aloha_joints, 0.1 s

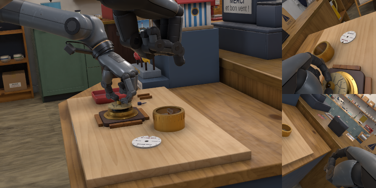R joints 60 87 -28 109 -87 74 -161, 516 -194 1085, 8 3 -100, 92 37 9, 0, tips 35 77 95, 30 110 120, 6 40 65, -13 38 60. L joints 98 97 -102 116 115 -41 -18, 552 289 905, -2 1 -100, -70 71 2, 4, tips 17 -32 107, 25 -61 109, 6 -44 72, -13 -40 64. Torso joints 538. Camera 383 -698 1195, 22 94 -26, 97 -24 -7
[1.713, 1.688, -1.789, 2.020, 1.999, -0.711, -0.307, 0.04, 0.017, -0.032, 0.107, 0.025, -0.061, 0.109, 0.006, -0.044, 0.072, -0.013, -0.040, 0.064, 1.039, 1.526, -0.487, 1.909, -1.514, 1.293, -2.817, 0.00, 0.035, 0.077, 0.095, 0.030, 0.110, 0.120, 0.006, 0.040, 0.065, -0.013, 0.038, 0.060, 0.538]

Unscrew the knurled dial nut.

[1.724, 1.747, -1.854, 2.169, 1.547, -0.648, 0.324, 0.00, 0.018, -0.036, 0.106, 0.025, -0.054, 0.106, 0.006, -0.044, 0.069, -0.013, -0.040, 0.061, 1.041, 1.525, -0.487, 1.909, -1.516, 1.294, -2.815, 0.00, 0.035, 0.077, 0.095, 0.030, 0.110, 0.120, 0.006, 0.040, 0.065, -0.013, 0.037, 0.060, 0.538]
